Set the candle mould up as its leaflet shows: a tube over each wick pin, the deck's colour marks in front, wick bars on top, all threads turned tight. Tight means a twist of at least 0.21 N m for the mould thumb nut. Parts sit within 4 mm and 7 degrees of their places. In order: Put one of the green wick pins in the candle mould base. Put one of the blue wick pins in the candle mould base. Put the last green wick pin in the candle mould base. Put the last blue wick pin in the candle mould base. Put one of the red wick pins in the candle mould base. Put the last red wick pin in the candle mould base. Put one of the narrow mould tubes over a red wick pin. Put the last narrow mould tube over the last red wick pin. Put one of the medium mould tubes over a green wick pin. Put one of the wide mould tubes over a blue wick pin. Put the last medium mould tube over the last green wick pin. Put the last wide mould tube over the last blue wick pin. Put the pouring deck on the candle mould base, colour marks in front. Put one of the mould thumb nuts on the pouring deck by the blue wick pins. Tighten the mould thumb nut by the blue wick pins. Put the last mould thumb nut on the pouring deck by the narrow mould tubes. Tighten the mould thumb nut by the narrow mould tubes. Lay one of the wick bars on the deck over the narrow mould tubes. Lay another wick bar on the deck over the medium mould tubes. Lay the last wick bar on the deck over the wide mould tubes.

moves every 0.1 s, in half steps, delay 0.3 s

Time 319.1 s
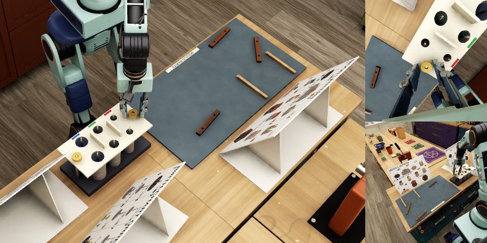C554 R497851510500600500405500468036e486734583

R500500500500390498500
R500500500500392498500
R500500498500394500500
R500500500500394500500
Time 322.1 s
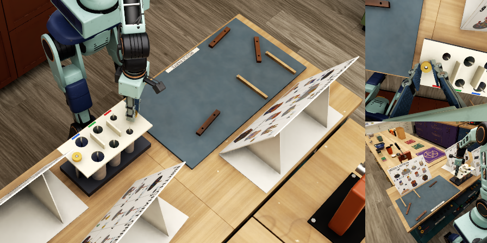C554 R496851510499600501456501410027e482734581

R500500500500606500500
R500500500500608502500
R500500500500606502500e532508509
R500500500500610500500
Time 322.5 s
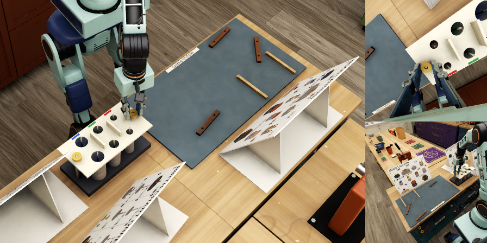C554 R496851510500600501404500471027e487735583

R500500500500608500500
R500500500500608502500
R500500500500606502500
R500500500500608502500
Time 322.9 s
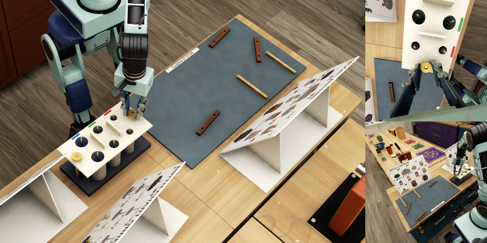C554 R496851510500600501413500550027e493736584

R500500500500608502500
R500500500500608502500e540516509
R500500500498606502500
R500500500498608502500
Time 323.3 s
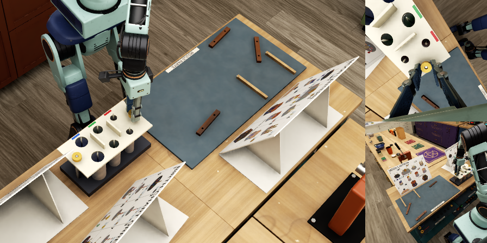C554 R496851510500600501476499597027e500739585

R500500500500608500500
R500500500500608500500
R500500500498608502500
R500500500498608502500e546532507
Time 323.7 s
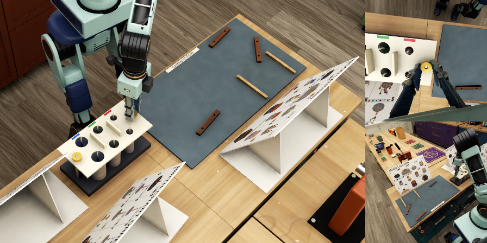C554 R496851510500600501554499584027e508743587

R500500500500608502500
R498500500500580502500
R498500500500538502500
R498498500500510502500
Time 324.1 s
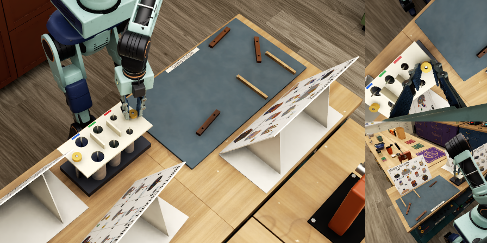C554 R497851510500600501598500518027e516749588

hold
hold
R498500500500500500510
R498500500500500500509
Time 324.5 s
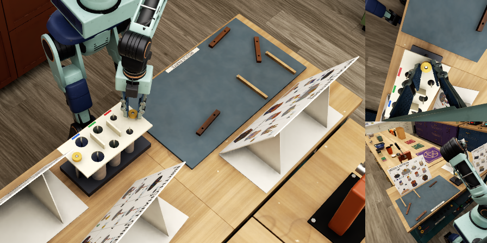C554 R497851510500600501600500491027e518750588

hold
hold
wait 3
R502500500
R502500500500476500500
